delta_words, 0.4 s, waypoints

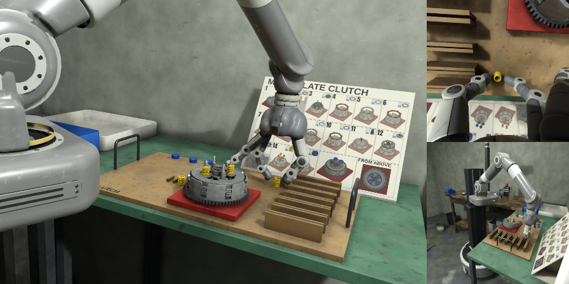R 187 314 928, 0 100 0, -91 0 43, 26, tips 0 -26 176, 30 122 159, 0 24 179, -30 125 157. Camera 360, 2 25 97, 100 -7 0

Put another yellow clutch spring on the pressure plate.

R down 7 tipaway 0 close 1t500502500i500503497m500498500r500500500
